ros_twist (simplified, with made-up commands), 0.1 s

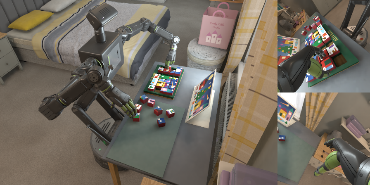R 351 -409 1177, 0 -1 -100, 100 0 0, 96, tips 15 -12 123, 21 106 124, 4 106 125, -13 107 122, -28 104 102. L 346 478 829, -2 0 -100, 0 100 0, 52, tips 15 -13 124, 23 -81 125, 6 -80 125, -10 -41 57, -22 -41 51. Base. Camera 692 -1000 1909, -29 67 -68, 93 36 -4

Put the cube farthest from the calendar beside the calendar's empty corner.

right_twist: {linear: {x: 0.000, y: 0.000, z: 0.000}, angular: {x: 0.00, y: 0.00, z: 0.00}}
right_gripper: {position: 0.096}
right_thumb: {thumb_x: 0.000, thumb_y: 0.000, thumb_z: 0.000}
right_index: {index_x: 0.000, index_y: 0.000, index_z: 0.000}
right_middle: {middle_x: 0.000, middle_y: 0.000, middle_z: 0.000}
right_ring: {ring_x: 0.000, ring_y: 0.000, ring_z: 0.000}
right_little: {little_x: 0.000, little_y: 0.000, little_z: 0.000}
left_twist: {linear: {x: 0.026, y: -0.030, z: 0.069}, angular: {x: 0.04, y: 0.00, z: 0.08}}
left_gripper: {position: 0.057}
left_thumb: {thumb_x: 0.000, thumb_y: 0.000, thumb_z: 0.000}
left_index: {index_x: 0.000, index_y: 0.000, index_z: 0.000}
left_middle: {middle_x: 0.000, middle_y: 0.000, middle_z: 0.000}
left_ring: {ring_x: 0.000, ring_y: -0.005, ring_z: 0.016}
left_little: {little_x: -0.001, little_y: 0.004, little_z: 0.014}
cmd_vel: {linear: {x: 0.000, y: 0.000}, angular: {z: 0.00}}
